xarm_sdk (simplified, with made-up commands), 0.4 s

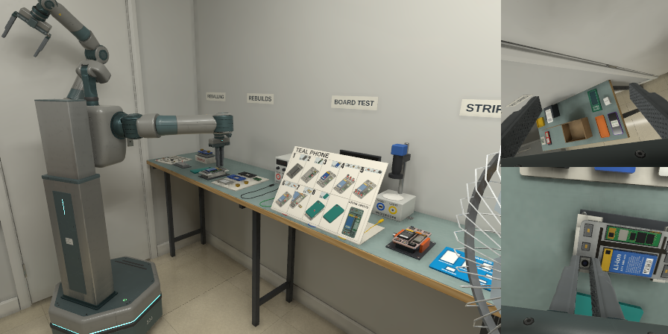R 517 -473 875, 0 0 -100, -89 46 0, 16. L -20 334 1539, -19 64 -74, 64 -49 -59, 128. Base. Camera -1104 -1291 1345, 90 34 -26, 36 -93 0
right.set_servo_cartesian([516.9, -473.1, 875.5, 179.9, 0.1, -117.3])
right.set_gripper_position(106)
left.set_servo_cartesian([-20.4, 333.8, 1538.9, -141.7, -18.3, 38.4])
left.set_gripper_position(850)
base.move(0.0, 0.0, 0.0)

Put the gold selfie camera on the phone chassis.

right.set_servo_cartesian([538.4, -396.4, 919.2, 179.9, 0.3, -130.9])
left.set_servo_cartesian([-22.1, 335.3, 1539.0, -141.8, -18.3, 38.4])
base.move(0.1, 0.1, 0.0)
